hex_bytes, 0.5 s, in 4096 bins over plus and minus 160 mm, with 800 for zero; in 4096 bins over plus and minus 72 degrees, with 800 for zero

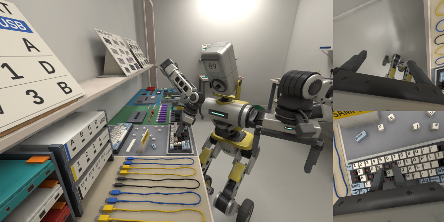R 49 393 724, -43 90 2, 5 0 100, 26. L 304 286 355, 0 100 1, -82 0 57, 110. Base. Camera 1239, -1 35 94, 100 4 0

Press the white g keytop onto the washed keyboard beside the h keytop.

8278007B27FD800806C77800800800800800800000800800800
